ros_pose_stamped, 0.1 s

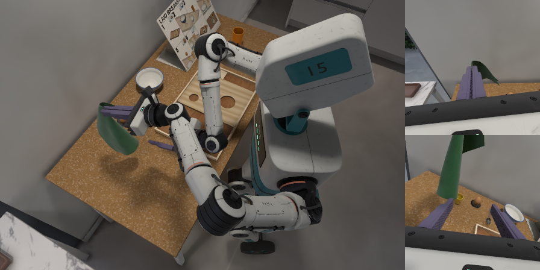R 500 -88 197, 83 -40 -38, -33 -91 24, 95. L 637 -46 375, 90 -27 -33, -30 -95 -4, 2. Base. Camera 340 458 1116, -1 -50 -87, -100 -1 2
right_pose: {position: {x: 0.5001, y: -0.0882, z: 0.1966}, orientation: {x: 0.827, y: -0.075, z: 0.522, w: 0.195}}
right_gripper: {position: 0.0946}
left_pose: {position: {x: 0.6367, y: -0.0465, z: 0.3746}, orientation: {x: 0.805, y: -0.137, z: 0.573, w: 0.073}}
left_gripper: {position: 0.0021}
base: {forward: 0.0000, left: 0.0000, turn_left: 0.000}

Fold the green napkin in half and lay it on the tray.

right_pose: {position: {x: 0.5032, y: -0.0629, z: 0.1953}, orientation: {x: 0.819, y: -0.083, z: 0.545, w: 0.157}}
right_gripper: {position: 0.0952}
left_pose: {position: {x: 0.6413, y: -0.0539, z: 0.3782}, orientation: {x: 0.802, y: -0.110, z: 0.582, w: 0.079}}
left_gripper: {position: 0.0000}
base: {forward: -0.0002, left: 0.0000, turn_left: 0.000}
